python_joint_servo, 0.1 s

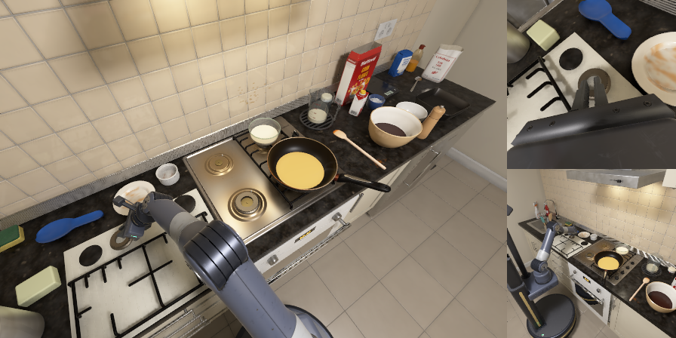R joints -20 50 65 56 44 97, 642 345 58, 27 71 -65, 93 -37 -1, 12. Torso joints 467. Base. Camera 143 89 792, 56 -29 -78, -47 -88 -1
arm.servo_j([-0.345, 0.864, 1.128, 0.970, 0.765, 1.699])
arm.gripper.move(0.012)
torso.move(0.467)
base.move(0.000, 0.000, 0.000)

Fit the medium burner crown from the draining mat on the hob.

arm.servo_j([-0.351, 0.884, 1.129, 0.993, 0.746, 1.672])
